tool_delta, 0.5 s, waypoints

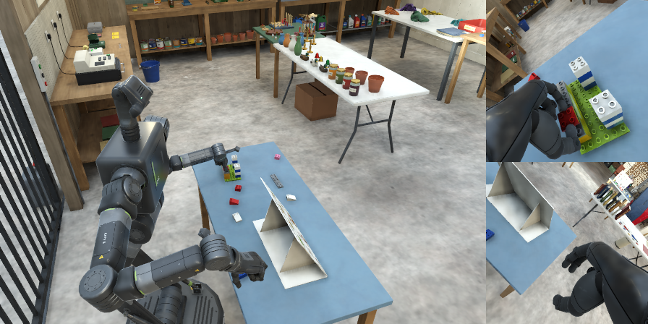R -9 893 700, 0 100 0, 84 0 54, 48, tips 14 15 124, 24 78 125, 6 78 125, -10 40 66, -22 39 60. L -130 1204 1719, 15 99 2, 18 -1 -98, 16, tips 19 -25 108, 19 -66 108, 6 -45 63, -10 -43 56, -22 -41 51. Base. Camera 1260, -1 56 83, 100 3 0

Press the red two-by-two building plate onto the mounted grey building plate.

R500500500500500500501t500500500i500499500m500500500r500500500l500500500 L498501505499500500485t500487494i501513493m500501500r500500500l501501501 B500500500
